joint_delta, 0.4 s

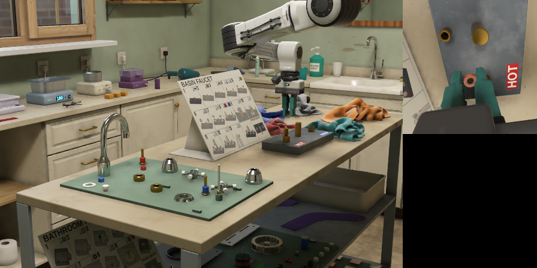R joints 27 74 97 79 -76 -81 -2, 501 -491 129, 0 0 -100, -96 28 1, 16. Torso joints 581. Base. Camera 234 1588 529, 27 -94 -23, -96 -28 0

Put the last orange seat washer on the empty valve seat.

R670488450292495514637498 B500500500
